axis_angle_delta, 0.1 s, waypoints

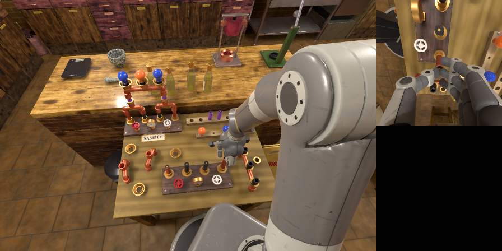R 385 222 180, -1 -1 -100, 79 61 -2, 0, tips 0 -10 173, 30 11 176, 0 11 176, -30 11 176. Base. Head 32 55. Camera 1 195 922, 48 30 -82, 53 -85 0

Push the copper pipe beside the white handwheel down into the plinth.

position: 0.1 0.0 -0.3; rotation: 0.63 0.32 0.71 0.5; thumb: 0.0 1.8 -1.0; index: 0.0 -1.0 -0.4; middle: 0.0 -1.0 -0.4; ring: 0.0 -1.0 -0.4
base: 0.0 0.0 0.0
head: -0.1 0.0
